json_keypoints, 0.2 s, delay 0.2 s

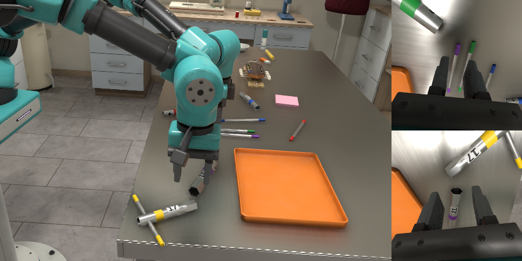R 773 -281 75, 0 -1 -100, -100 -8 0, 46. L 785 26 59, 0 0 -100, -10 99 0, 26. Camera 847 -890 497, -10 88 -47, 99 15 6
{"right": {"points": [773.0, -280.3, 194.7, 806.3, -278.6, 74.7, 740.2, -283.7, 74.6]}, "left": {"points": [785.1, 26.2, 178.7, 782.9, 49.3, 58.8, 787.6, 3.4, 58.7]}}

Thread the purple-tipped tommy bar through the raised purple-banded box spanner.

{"right": {"points": [778.5, -272.4, 195.3, 810.4, -282.1, 75.3, 746.3, -264.6, 75.3]}}
